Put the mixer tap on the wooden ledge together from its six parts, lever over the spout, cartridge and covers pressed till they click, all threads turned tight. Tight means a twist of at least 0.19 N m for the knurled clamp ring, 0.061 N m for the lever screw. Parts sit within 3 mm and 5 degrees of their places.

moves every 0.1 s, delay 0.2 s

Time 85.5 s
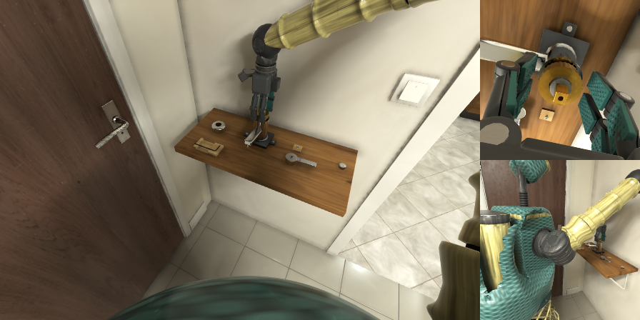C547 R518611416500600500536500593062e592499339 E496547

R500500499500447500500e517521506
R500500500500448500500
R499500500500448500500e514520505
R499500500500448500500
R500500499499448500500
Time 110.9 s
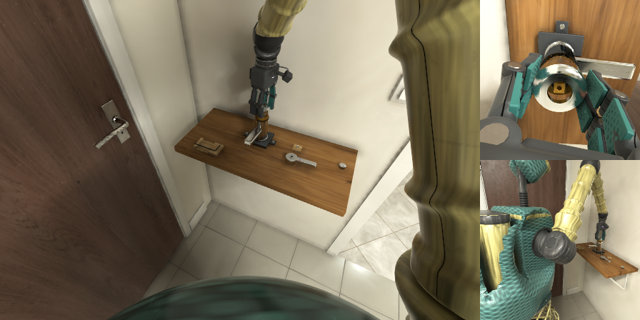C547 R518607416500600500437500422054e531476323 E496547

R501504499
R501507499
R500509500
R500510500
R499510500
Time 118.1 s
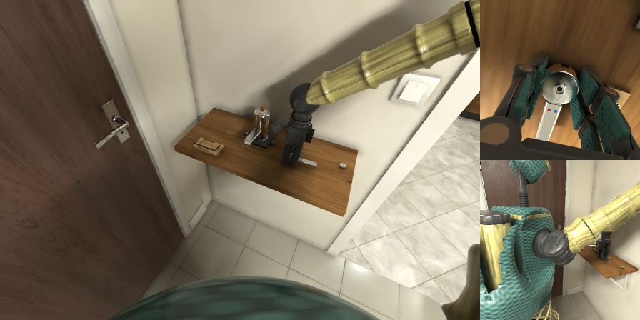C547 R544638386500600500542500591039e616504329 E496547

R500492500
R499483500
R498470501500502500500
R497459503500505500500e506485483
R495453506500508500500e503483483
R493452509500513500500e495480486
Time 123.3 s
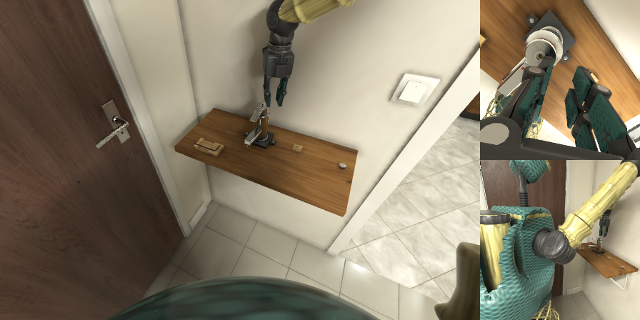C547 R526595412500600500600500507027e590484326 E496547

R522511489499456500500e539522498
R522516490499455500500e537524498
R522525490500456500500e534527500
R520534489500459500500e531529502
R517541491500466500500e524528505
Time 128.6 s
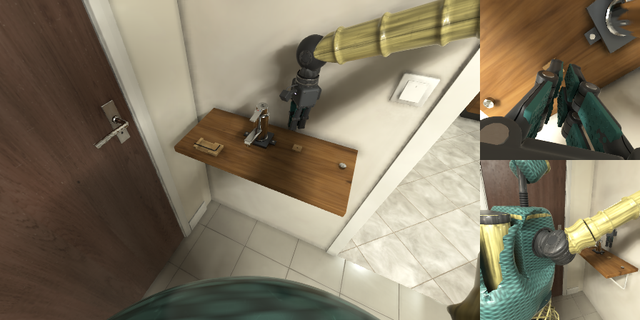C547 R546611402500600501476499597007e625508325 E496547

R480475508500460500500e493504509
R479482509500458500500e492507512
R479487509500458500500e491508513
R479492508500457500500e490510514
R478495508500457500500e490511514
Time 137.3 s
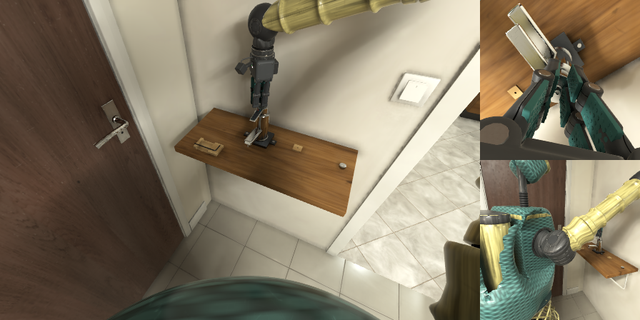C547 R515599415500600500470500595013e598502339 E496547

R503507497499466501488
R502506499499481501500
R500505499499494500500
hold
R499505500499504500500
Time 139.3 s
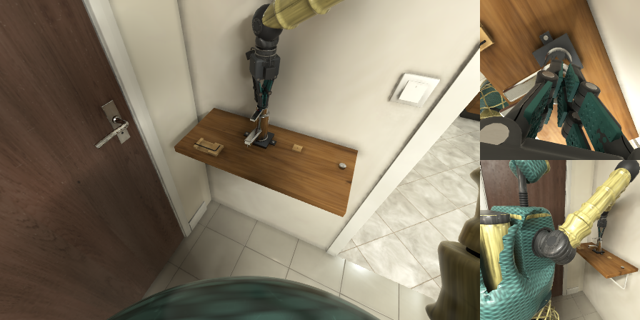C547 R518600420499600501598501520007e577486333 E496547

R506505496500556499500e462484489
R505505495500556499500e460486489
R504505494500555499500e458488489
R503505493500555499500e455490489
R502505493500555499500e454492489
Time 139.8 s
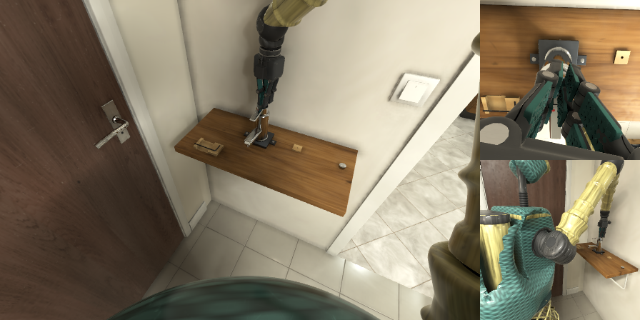C547 R521600419500600501567501426007e560477327 E496547

R500505493499556499500e452495490
R499505493499556499500e451498491
R497505493499555499500e451501490
R496505494499553499500e452504491
R496505495499546499500e458506493
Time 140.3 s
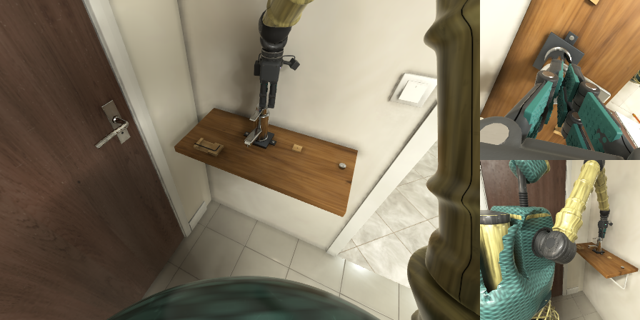C547 R522600416500600500480500402006e536473320 E496547

R496505497499536499500e467507496
R497505498499521499500e480506499
hold
hold
R500502500499501500510
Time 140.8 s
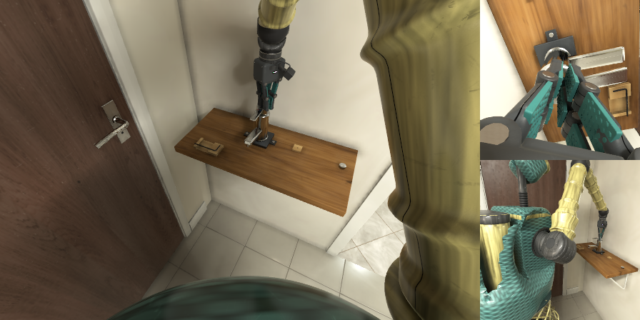C547 R520600413500600500414500449006e519474316 E496547

R500499500500498500500
R502498502500478500500
R504496504499457500500
R505497506499448500500e547496510
R504499507500447501500
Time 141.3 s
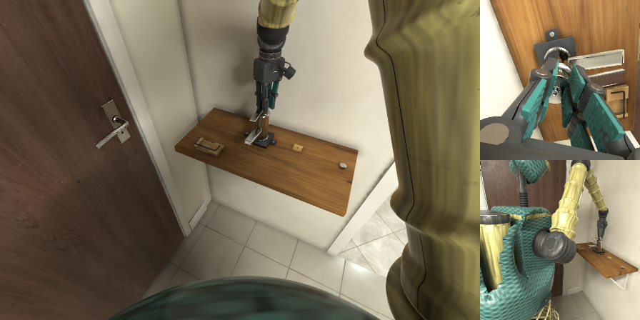C547 R520600413500600500417500444017e522473316 E496547

R502499507500447501500
R500499506500447500500
R498499506500446500500e543508513
R497500507500446500500e544511514
R497501506500447501500
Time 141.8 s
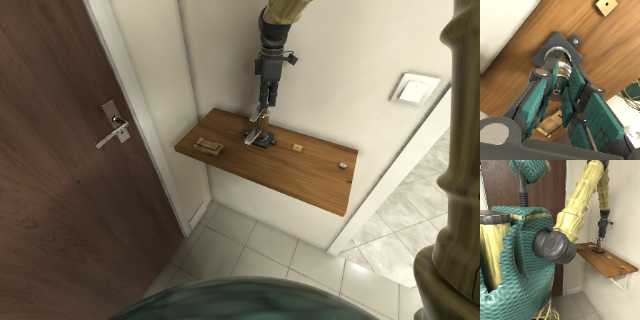C547 R522599416500600500513500401017e546473322 E496547

R495500504499447501500
R494500503500447500500
R493500503500447500500e533517512
R493500501500447500500e533519513
R494501500500447501500e530518511
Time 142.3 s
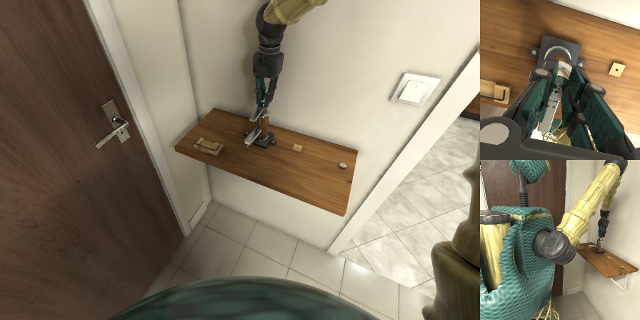C547 R520599420500600500592500461017e567480329 E496547

R493501497499446501500e528519510
R493500496500446500496e526519509
R494500496500447500500e525519508
R495500494500447501500e524519508
R497500494500447501500e523519507
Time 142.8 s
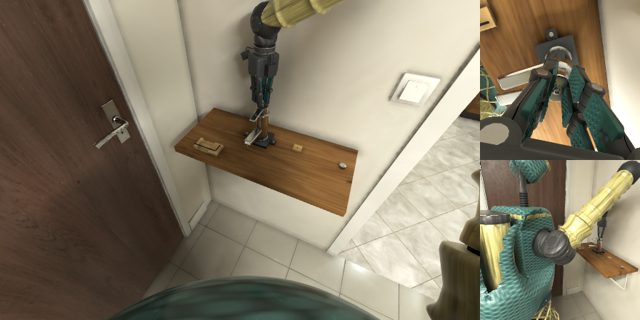C547 R516599419500600500580500560015e584490335 E496547

R498500493500446500500e523520507
R499500493500446500500e522520506
R500501493499447500500e520519505
R502500494499447500500e520519504
R503501494500448501500e520519504
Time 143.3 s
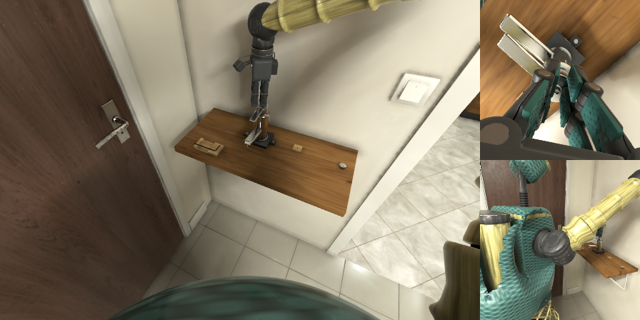C547 R515599416500600500489500599013e596501338 E496547

R504504495499456501500e517518504
R503508496499466501488e512516504
R501506499499481501500e506509502
R500505499499494500500e501505502
hold
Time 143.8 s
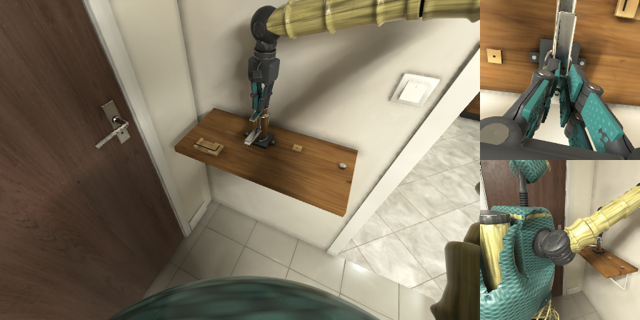C547 R517600413499600500416500555013e606511340 E496547

R499505500499504500500
R497505501499524500500
R495505503500545500500e485486499
R495505505500553500500e483484498
R496505506499555500500e481483498
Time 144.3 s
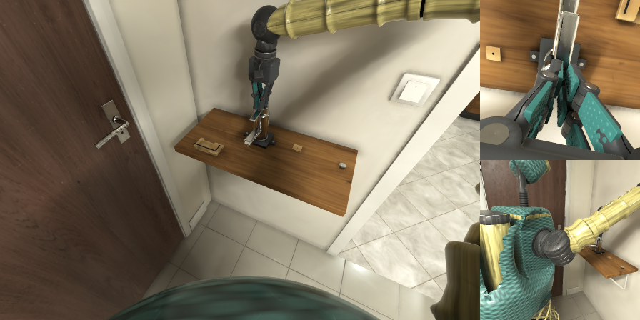C547 R516600414499600500422500562006e605510340 E496547

R498505506499555500500e479483497
R499505507500555500500e479482496
R501505507500555500500e478482495
R502505506500555500500e476481495
R503505505500555499500e475481494
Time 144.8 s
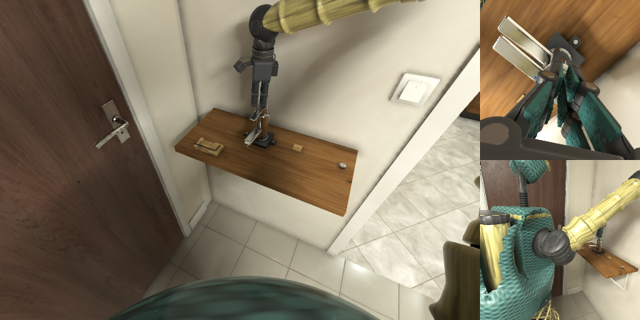C547 R515600416499600500502500600006e595500338 E496547

R504505505500555499500e474481493
R505505504500555500500e473481492
R506505502501555500500e472481491
R507505501501556499500e469481490
R507505500500555499500e467482490
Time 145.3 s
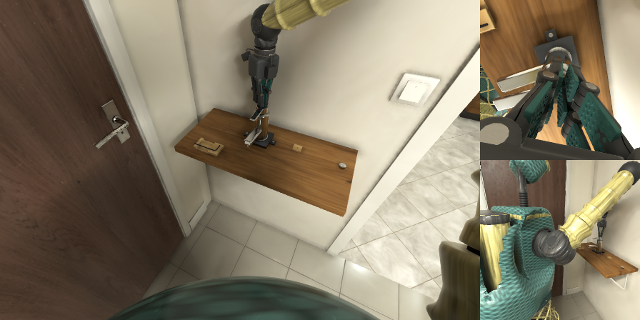C547 R517600420499600501591500540006e581489335 E496547

R506505498500555499500e465482490
R506505497500556499500e463483489
R505505496500556499500e460485488
R504505494500556499500e458487488
R503505494500555499500e456489488
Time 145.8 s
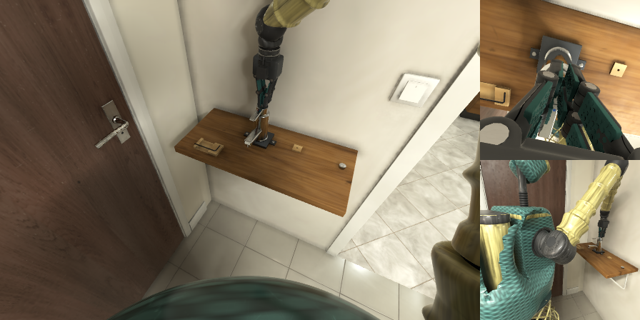C547 R520600419500600501581500441006e565479329 E496547

R502505493500555499500e454491489
R500505493500555498500e453494490
R499505493499555498500
R497505493499555499500
R496505494499554499500
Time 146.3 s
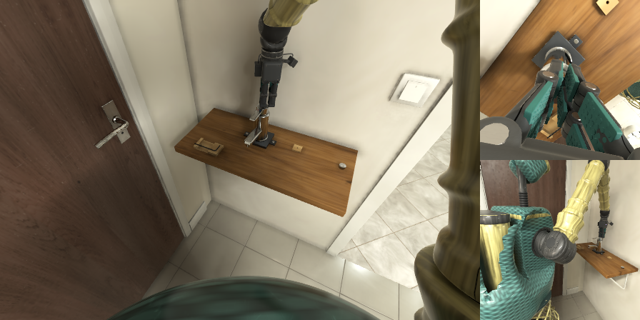C547 R522600416500600501490501400006e543473322 E496547

R496505495499546499500
R496505497499535499500e469506496
R498505498499521499500e483505499
R499505499
hold
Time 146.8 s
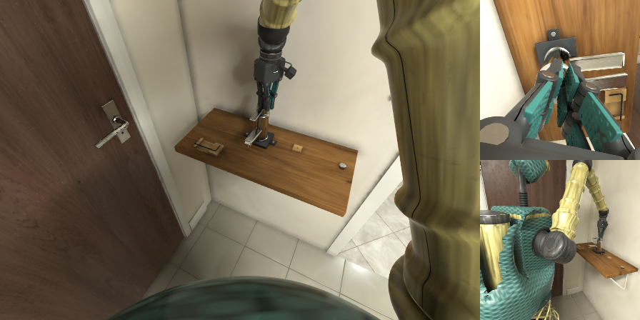C547 R521600413500600500417500445006e521473317 E496547

hold
R499502499499501500510
R500499500500497500500
R502497502500478500500
R504497504499457500500
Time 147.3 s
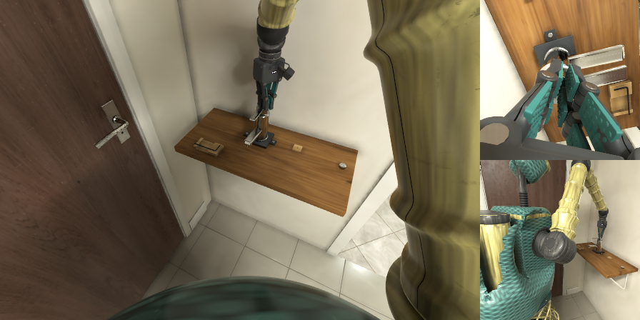C547 R520600413500600500414500449012e520473316 E496547

R505497506499448500500e546497511
R504499507500447500500e548500512
R502500507500447501500
R500500506500447501500
R499499506500447500500
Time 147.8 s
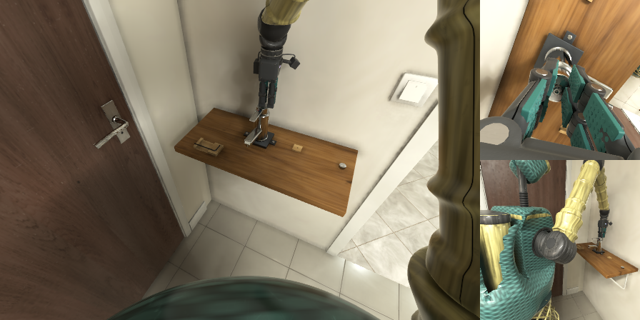C547 R522599415501600500472500404017e538472320 E496547

R497500506500447500500e541511513
R495500506500447500500e542514514
R496500505500446501500
R495500503499446501500
R493500502500447500500
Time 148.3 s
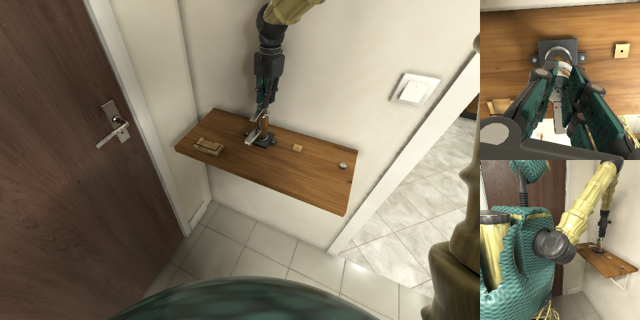C547 R521599419500600500576500435017e561477327 E496547

R492501501500447500500e530518512
R493500500500447500500e531520512
R494500498500447500500e528520510
R494500496499446501496
R494500495499447501500
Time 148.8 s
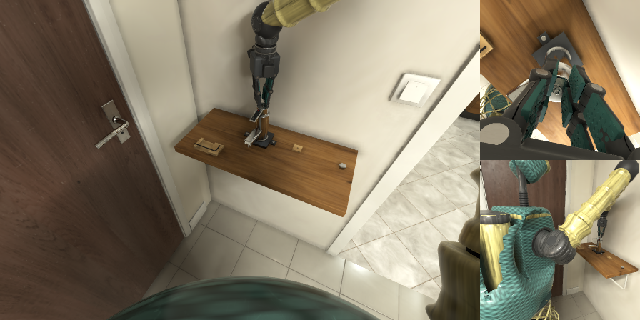C547 R518599420500600500598500522017e579487333 E496547

R495501495500447500500
R496501494500446500500e523519507
R498500493500446501500e525521507
R500500493500447501500e523520505
R501500493500447500500e521520505
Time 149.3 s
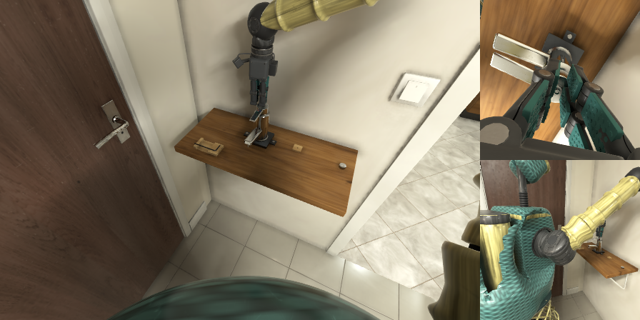C547 R515599417500600500520500598013e592497338 E496547

R501500493500446500500e520520505
R503501494499448500500e519519504
R504505496499456501500
R503508497499466501488
R502506498499481500500
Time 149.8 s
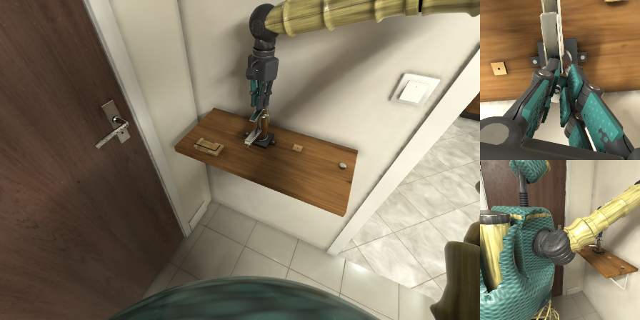C547 R516599414500600500434500576013e603508340 E496547

hold
hold
R499505500500504501500
R497505502500523501500e494496500
R495505504499544500500e486489500
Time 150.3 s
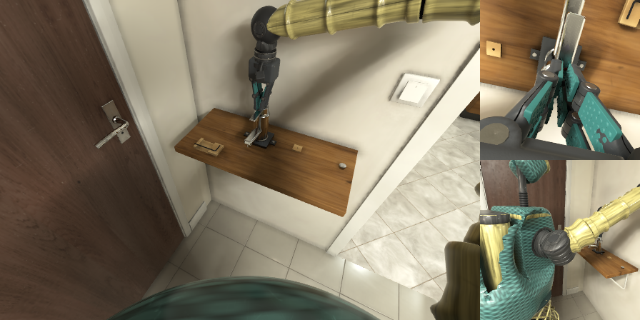C547 R517600413500600500414500550006e606511341 E496547

R495505505499554500500e482485499
R496505506500555500500e481483498
R498505506500555500500e480482497
R499505507500555500500e479482496
R501505507500555500500e478482496
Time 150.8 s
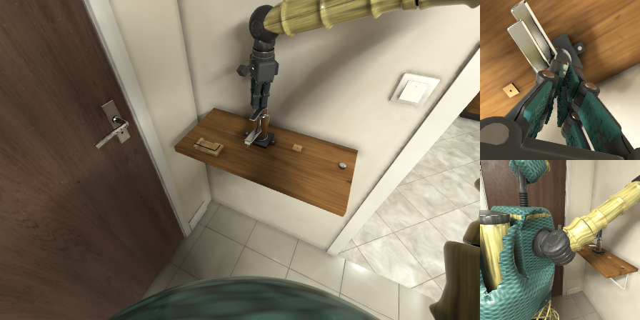C547 R515600416499600500481500598006e600505340 E496547

R502505506500555500500e477481495
R503505506500556500500e475480494
R504505505500555500500e474481493
R505505504500555500500e473481492
R506505502500556500500e472481492
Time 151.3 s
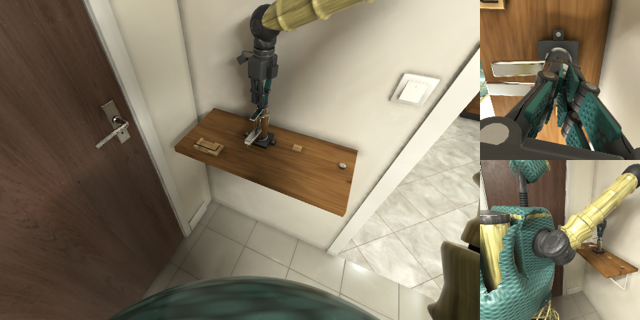C547 R516600419499600501575500566006e588494337 E496547

R506505501500556499500e470481491
R506505500500555499500e468482490
R506505498500556499500e466482489
R506505497500556499500e464483489
R505505496500556499500e461484488
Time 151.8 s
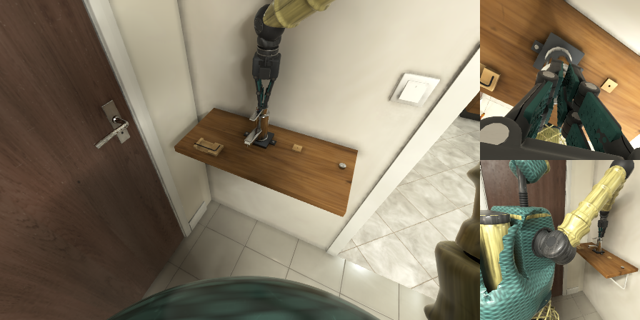C547 R519600420500600501595500469006e573483331 E496547

R504505495500555499500e458486488
R502505494500555499500e456488488
R501505493500556499500e454491489
R500505493500556498500e452493489
R498505493499555498500
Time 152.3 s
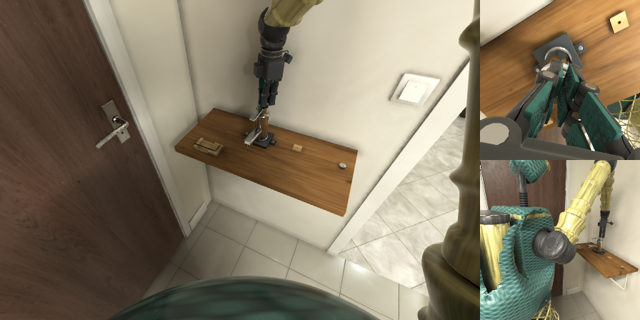C547 R522600417500600500521501402006e553475325 E496547

R497505493499555499500
R496505494499554499500
R495505495499546499500e459505493
R496505497499535499500e470506496
R497505498499521499500e482505499
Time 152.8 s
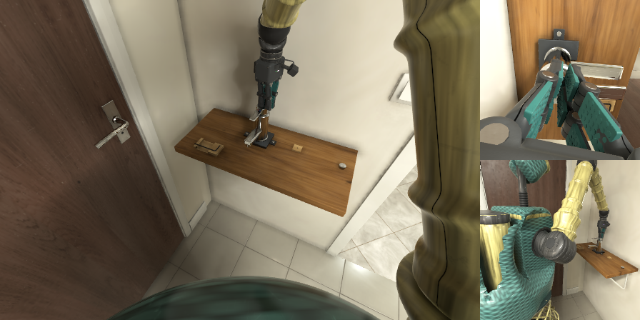C547 R521600414500600500429500430006e529473318 E496547

Re492503501
R499505500499502500500
hold
R500504500499501500510
R499502500499501500506
